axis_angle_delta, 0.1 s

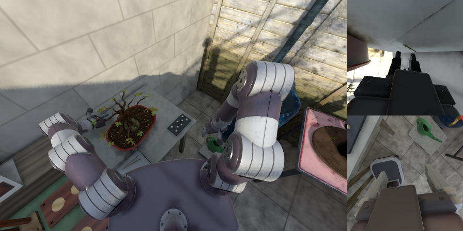R 303 -281 132, 12 -5 -99, -1 -100 5, 94. L 585 385 36, 70 -44 -56, 52 85 -1, 22. Base. Camera 12 -9 813, 55 -8 -83, -15 -99 0

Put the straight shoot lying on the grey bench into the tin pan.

right rotation: 0.95 -0.32 -0.05 0.1
left position: 0.6 -0.5 -0.7; rotation: -0.01 -0.08 1.00 6.5; gripper: 1.9
base: 0.0 0.0 0.0
